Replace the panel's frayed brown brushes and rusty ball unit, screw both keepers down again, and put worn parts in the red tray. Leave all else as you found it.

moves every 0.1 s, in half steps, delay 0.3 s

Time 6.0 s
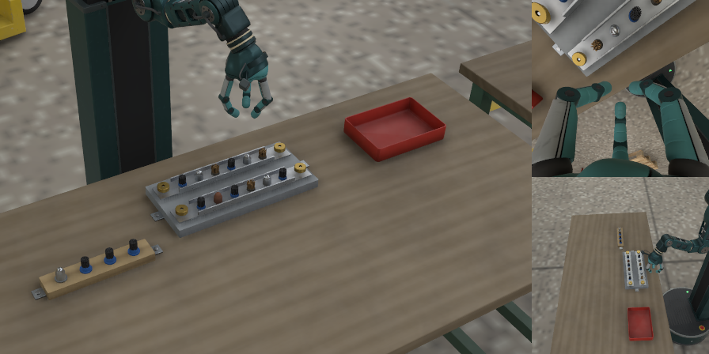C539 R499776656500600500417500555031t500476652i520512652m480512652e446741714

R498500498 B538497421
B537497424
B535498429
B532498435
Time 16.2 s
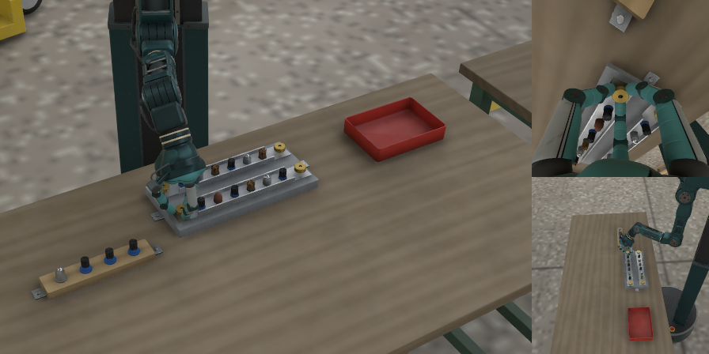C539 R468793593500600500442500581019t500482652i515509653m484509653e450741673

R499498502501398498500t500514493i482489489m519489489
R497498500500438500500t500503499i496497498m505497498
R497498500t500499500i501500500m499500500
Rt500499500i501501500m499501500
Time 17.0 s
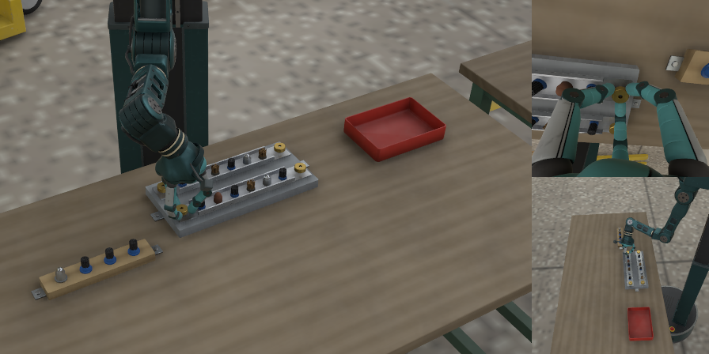C539 R468793593500600500401500487022t500481652i516509652m483510653e450739657

R500500503500614500500i502501500
R502498501499612502500t500499500
R501498498497600500500t500501501i498499500m502499500
R501500498498560499500t500503501i497498500m504497500
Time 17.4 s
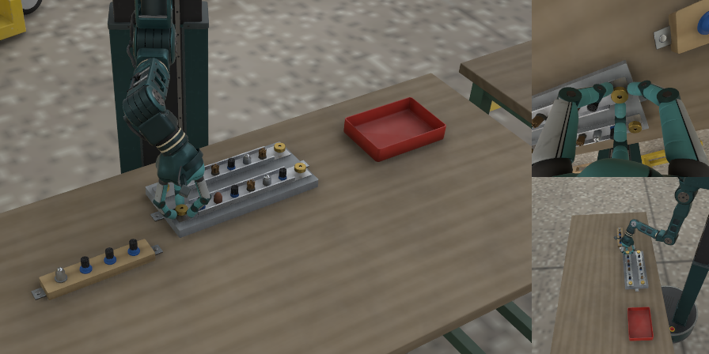C539 R468794593500600501410499543027t500478652i518511652m480511652e450740666

hold
Rt500505500i496498500m502499500
Rt500505500i496498500m500500499
Rt500501500i499499500m503498499
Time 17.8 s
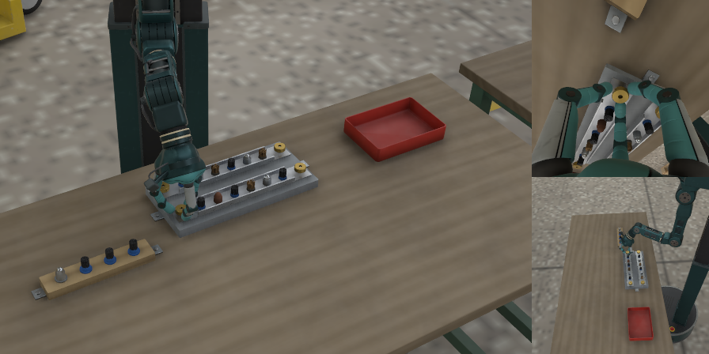C539 R468793593500600500455500590026t500479652i518510652m481511653e450741674

Rt500509495i488493493m515491493
R500500500500492500500t500515492i481489488m522487488
R500500500500454500500t500513493i484491490m518490490
R500500500500416500500t500510495i486492492m515492492
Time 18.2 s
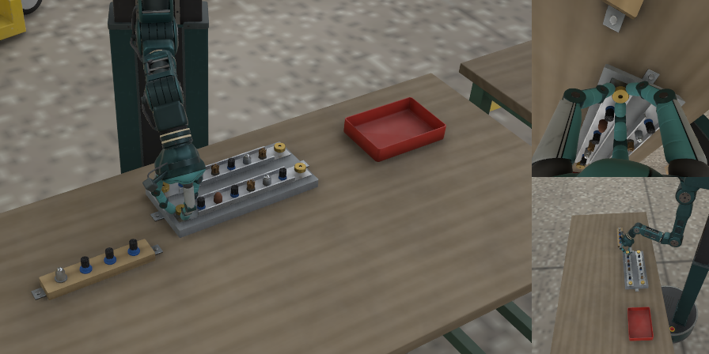C539 R468793593500600500456500590022t500482653i516509653m482510653e450741674

R500500500500394500500
R498500499500388500500t500511495m515491492
R498500499500384500500t500512494i484491491m516491491
R498500499500390500500t500510495i487492493m514492493
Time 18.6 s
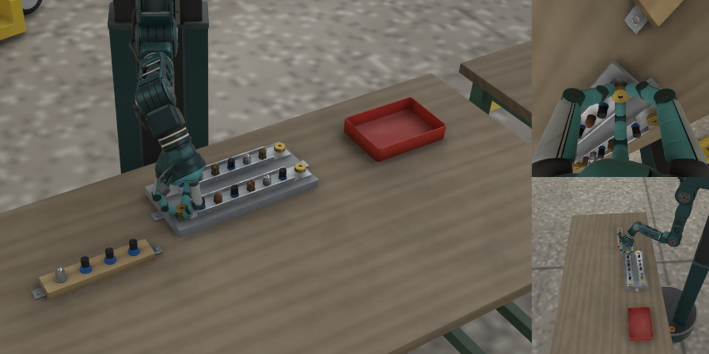C539 R468793593500600501425500566019t500483652i515509652m484509652e450741671

R498498499501426498500t500504499i495497498m505497498
R498498499501474498500t500499500i501500500m499500500
R498500499500534500500t500499500
R500500500499584502500t500498500i502501500m499501500
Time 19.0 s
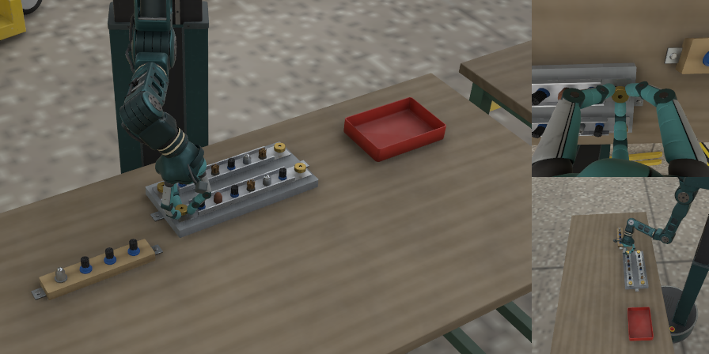C539 R468793593500600500400500493019t500483652i515509652m484509652e450739659

R500500500499610502500t500498500i502501500m499501500
R500500500500616500500t500498500i503502500m498501500
R500500500500614500500
R502500501500608500500t500502500i499500501m502499500
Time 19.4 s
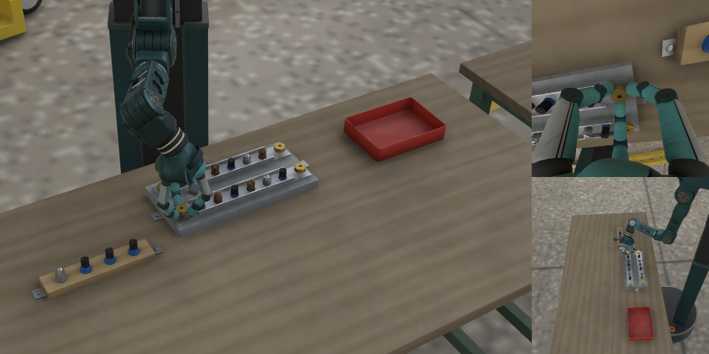C539 R468793593500600500403500526023t500480653i517510652m482510653e450740661

R503498500497574500500t500505500i497498501m505497500
Rt500505500i496498500
Rm501499500
R500502500500498500500t500503498i495497497m506497497
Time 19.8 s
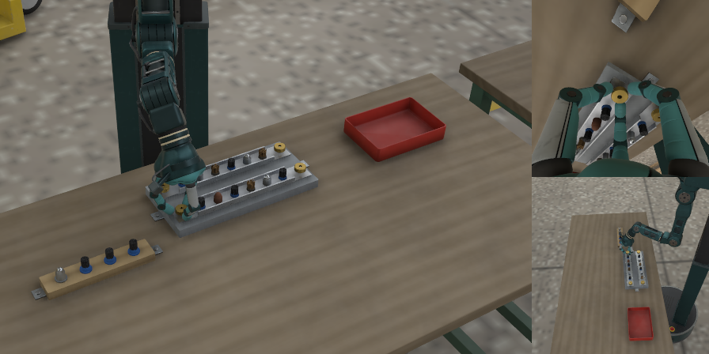C539 R468793593500600501450499587025t500479653i518511653m482511653e450741672

R499502502500468500500t500507496i489494494m511494494
R499502502503426500500t500509495i488493493m513492492
R500500500502398501500t500508496i490494495m511493494
R500500500500388500500t500509495i489494494m512493493
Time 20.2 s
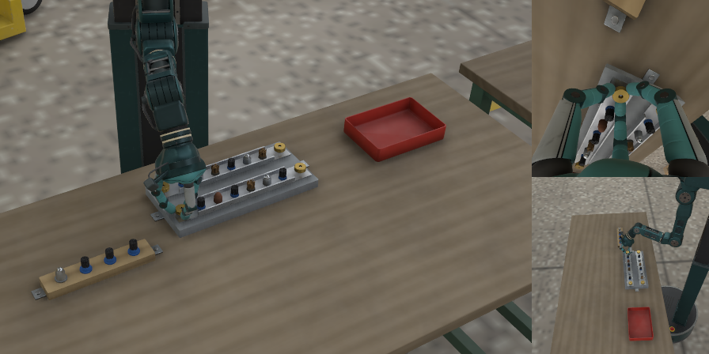C539 R468793593500600500453500588020t500482652i516509652m483510653e450741674

R500500500500384497500t500510495i487493493m514492492
R497500500501384498500t500511495i486492493m515491492
R498498499501414498500t500505498i493496497m507496497
R498498499501460498500t500500501i501500500m500500501
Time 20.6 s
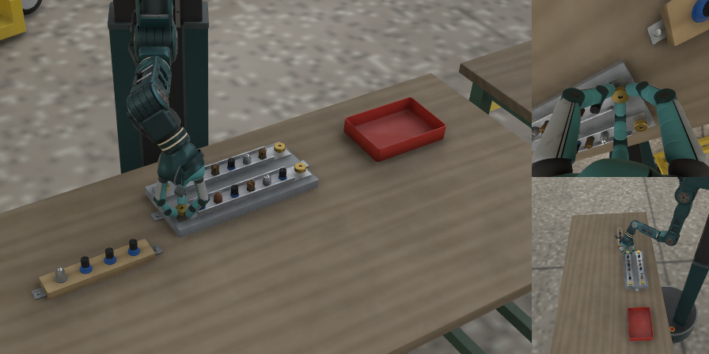C539 R468793593499600500406499535019t500483651i515509652m484509652e450740667

R497498500500520500500t500499500i501501500m499501500
R499500502502574501500t500498500i502501500m499501500
R499500502502606501500t500498499i502501500m498501499
R500500500500614500500t500498500i502501500
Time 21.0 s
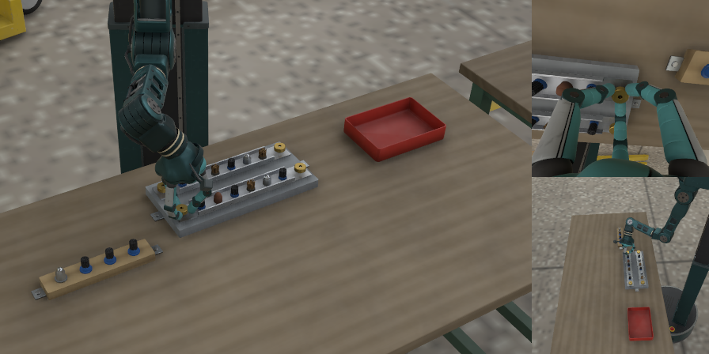C539 R468793593501600500401501488021t500482652i516509652m483510653e450739657

R500500500499614502500i502501500m498501500
R502500501499612502500t500499500
R503498500497586500500t500504500i497498500m504498500
R503500500498544499500m504498500
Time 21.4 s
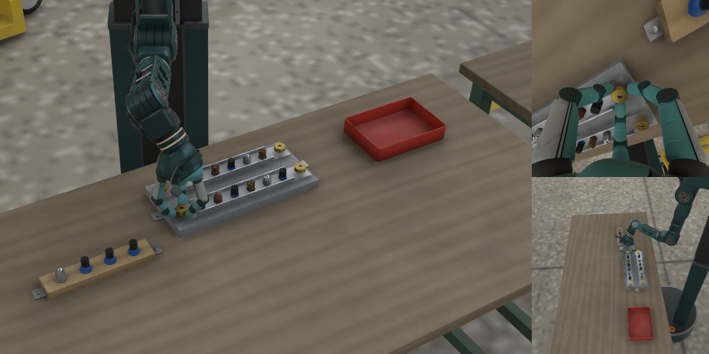C539 R468793593500600501419499558026t500479652i518510652m481511652e450740667

Rm504498500
Rt500499500i501500500m501500499
R500502500500476500500t500504498i494497497m507496497
R499502502500436500500t500509496i488493494m513493493
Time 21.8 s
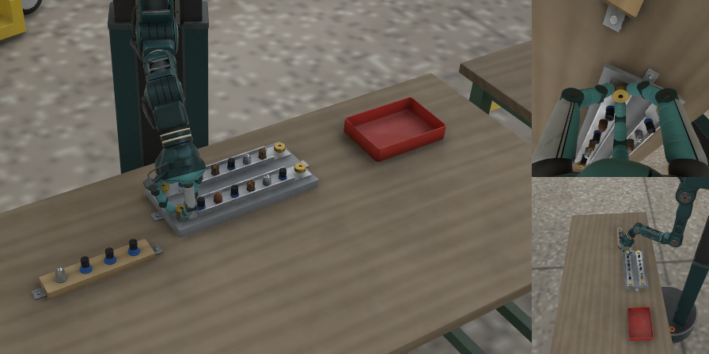C539 R468793593500600500457500590022t500481652i517510652m482510653e450741674

R498500499500406500500t500513494i484491491m516491491
R498500499500390500500m515491492
R498500499500386500500i486492492
R498498499501384498500
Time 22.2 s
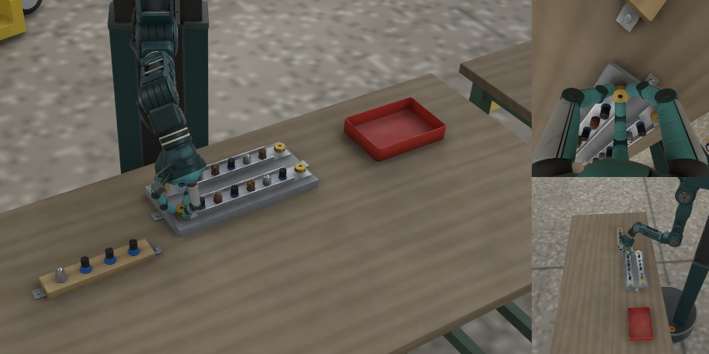C539 R468793593500600500433500574019t500482652i515509651m484509652e450741672

R500498497501400498500t500507497i491495496m509495496
R500498497501442498500t500501499i498499499m502499499
R498498499500496500500t500499500i501500500m499500500
R498500499500556500500t500499500i501501500m499501500
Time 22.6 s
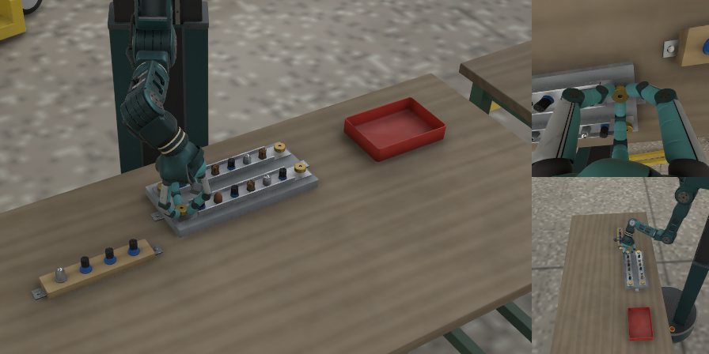C539 R468793593500600500400500503019t500482652i515509651m484509652e450740661

R500500500500598500500t500498500i502501500m499501500
R500500500500614500500i502501500m498501500
R500500500500614500500i502501500
R500500500500612500500t500498500
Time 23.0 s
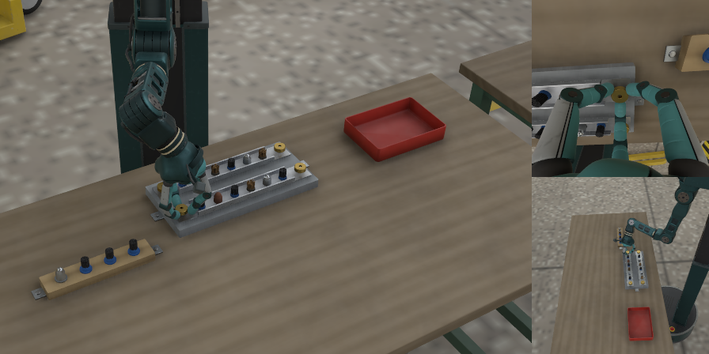C539 R468793593500600500400500504023t500480652i516509652m482510652e450739660

R502500501500596500500t500503500i498499501m503498500
R503498500497556500500
Ri497498500m504498500
R500500500500504500500t500504500i496498500m499500500
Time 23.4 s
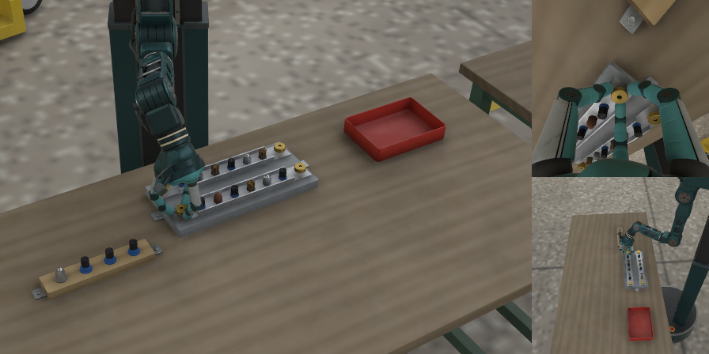C539 R468793593500600501442499581027t500478652i518510652m481511652e450741671

R500502500500488500500t500501499i497498498m504498498
R500502500502450501500t500505498i492495496m509495496
R500502503502414501500t500508496i489493493m513492493
R500500500501394498500i490494494m512493494
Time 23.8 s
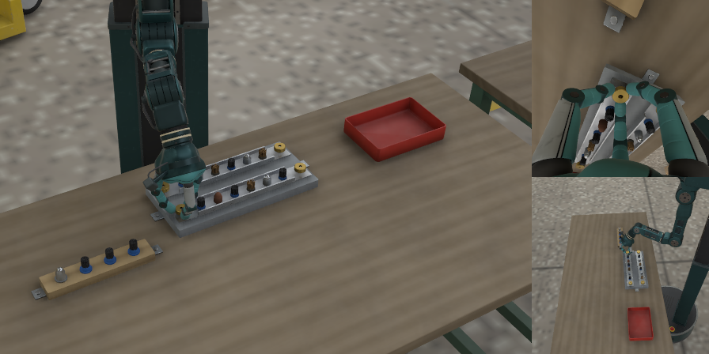C539 R468793593500600500455500590021t500482652i516509653m482510653e450741674

R500500500501386498500t500509496i488493494m512493494
R500500500500384500500t500510495i487493493m514492493
R499500502500392500500t500508497i490494495m511493495
R499498502501432498500t500503499i497498498m504498498
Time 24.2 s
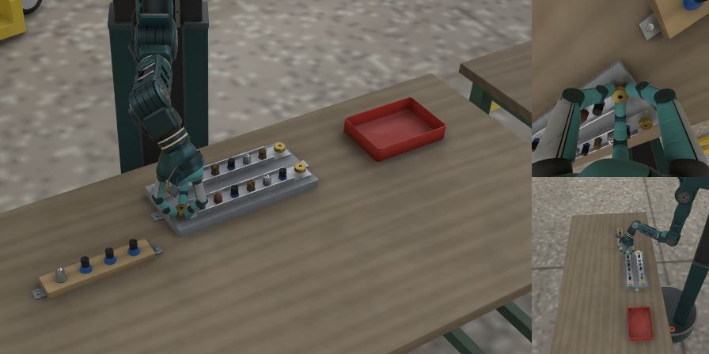C539 R468793593500600501412500547019t500482652i515509651m484509652e450740668

R497498500501482498500t500499500i501500500m499500500
R497500500500542500500t500498500i501501500m499501500
R499500502500588500500t500498500i502501500m499501500
R499500502500612500500t500498500i502501500m498501500
